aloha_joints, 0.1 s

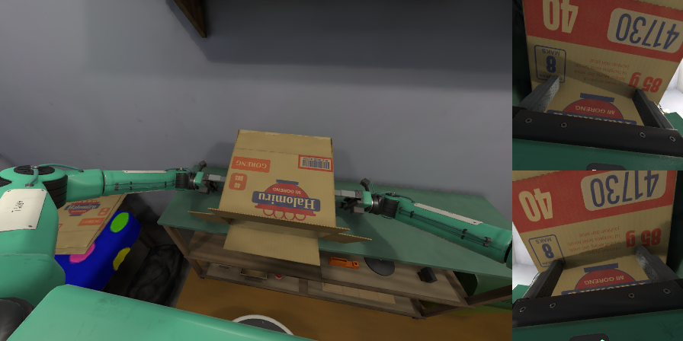R joints 68 56 -99 88 6 58 -54, 574 -187 946, 0 100 0, 37 0 -93, 110. L joints 77 55 -112 86 14 61 -61, 575 197 944, 0 -100 0, -37 0 93, 110. Torso joints 653. Base. Camera 137 14 1450, 73 12 -68, 17 -99 0
[1.337, 0.957, -1.952, 1.508, 0.252, 1.070, -1.061, 1.00, 1.192, 0.975, -1.729, 1.530, 0.105, 1.020, -0.947, 1.00, 0.653, 0.000, 0.000, 0.000]

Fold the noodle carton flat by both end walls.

[1.328, 0.914, -1.974, 1.456, 0.282, 1.087, -0.940, 1.00, 1.200, 0.927, -1.767, 1.469, 0.132, 1.047, -0.827, 1.00, 0.653, 0.000, 0.000, 0.000]
